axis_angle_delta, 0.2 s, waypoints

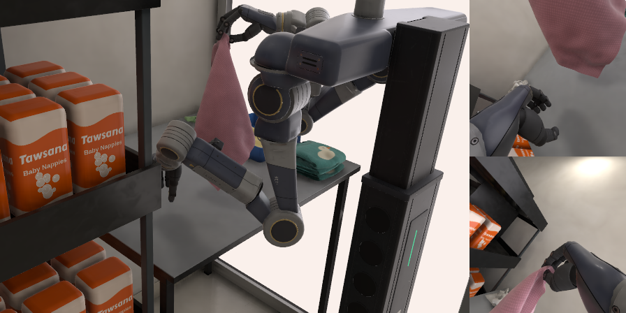R 381 79 1244, 57 51 -65, 48 43 76, 0, tips 16 45 122, 22 57 126, 4 55 125, -12 50 122, -27 52 109. L 342 286 902, 9 -5 -99, -90 43 -11, 44, tips 15 -17 124, 21 -76 125, 4 -76 125, -13 -77 122, -28 -78 110. Base. Camera -556 1014 1560, 61 -66 -44, -71 -70 6

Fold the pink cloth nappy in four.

right position: 0.0 0.0 0.0; thumb: 0.2 1.4 -0.6; index: -0.2 -1.3 -0.5; middle: 0.0 -0.5 -0.3
left gripper: 4.4; thumb: 0.0 0.0 0.0; index: 0.0 0.0 0.0; middle: 0.0 -0.1 0.0; ring: 0.0 0.0 0.0; little: 0.0 0.0 0.0
base: 0.0 0.0 0.0
